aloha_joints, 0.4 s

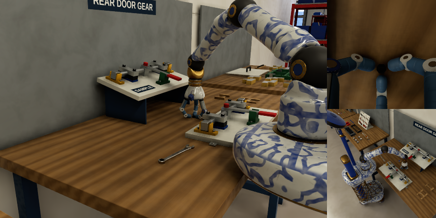R joints 36 58 6 74 -6 48 -16, 540 -311 -1, 1 0 -100, 97 -23 1, 23, tips 0 -20 132, 17 10 133, -17 10 132. Torso joints 578. Base. Camera -4 796 376, 52 -81 -26, -84 -54 0
[0.635, 1.008, 0.099, 1.291, -0.108, 0.841, -0.276, 0.16, 0.000, -0.020, 0.132, 0.017, 0.010, 0.133, -0.017, 0.010, 0.132, 0.578, 0.000, 0.000, 0.000]

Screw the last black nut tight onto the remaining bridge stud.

[0.635, 1.010, 0.100, 1.292, -0.109, 0.838, -0.279, 0.10, 0.000, -0.015, 0.132, 0.013, 0.008, 0.132, -0.013, 0.007, 0.132, 0.578, 0.000, 0.000, 0.000]
